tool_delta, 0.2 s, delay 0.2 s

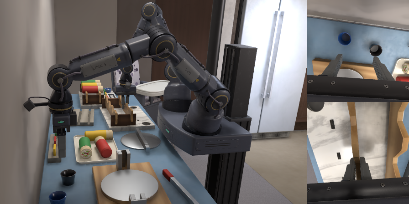R -128 514 1587, 0 100 0, -95 0 -31, 10. L -258 418 845, 0 100 0, -31 0 95, 69. Base. Camera 590, 2 29 96, 100 -6 0

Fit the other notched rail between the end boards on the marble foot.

R500500509500500500490 L500500500
